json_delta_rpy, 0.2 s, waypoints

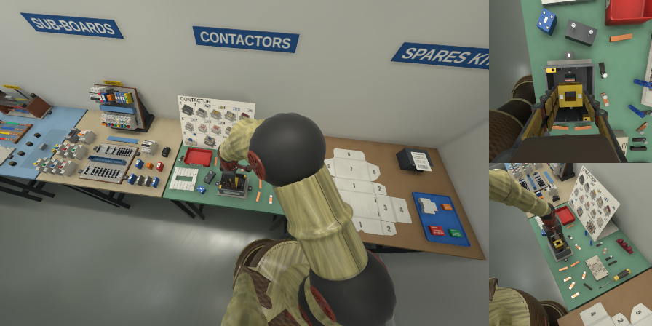R 324 429 90, 0 0 -100, 95 30 0, 51. Camera 34 226 929, 43 20 -88, 43 -90 0

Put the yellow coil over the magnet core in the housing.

{"arm": {"position": {"x": 0.8, "y": 0.1, "z": -20.7}, "rotation": {"roll": -0.1, "pitch": 0.3, "yaw": -0.2}, "grip": 0.35}}
